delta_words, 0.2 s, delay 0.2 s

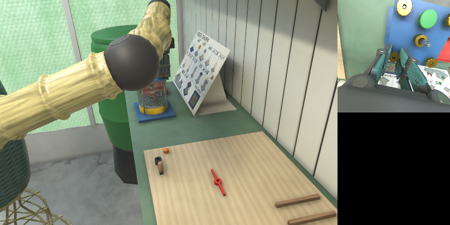R -44 362 1023, 0 100 0, -13 -1 99, 22. Base. Camera 555, -3 47 88, 100 6 0

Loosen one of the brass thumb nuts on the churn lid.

R right 1 near 1 ccw 41 open 15
